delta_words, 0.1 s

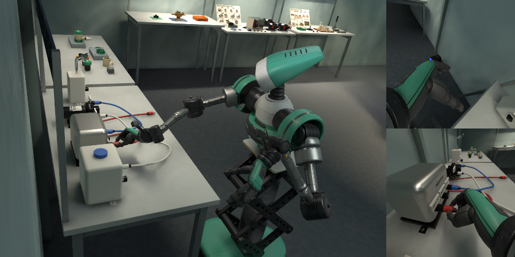R -235 845 1330, -66 74 -12, -34 -15 93, 1, tips 14 42 121, 14 71 126, 6 46 62, -10 43 56, -22 42 51. L 213 689 907, -79 61 11, -7 -26 96, 96, tips 15 12 123, 21 -106 124, 4 -106 125, -13 -107 122, -28 -104 102. Base. Camera 918, 6 47 88, 99 -13 0

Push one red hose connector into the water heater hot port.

R left 6 up 1 near 8 tipnear 2 ccw 1 close 1t505527485i509453478m500500500r500500499l500500499 L left 2 down 2 near 2 tipaway 0 B500500500
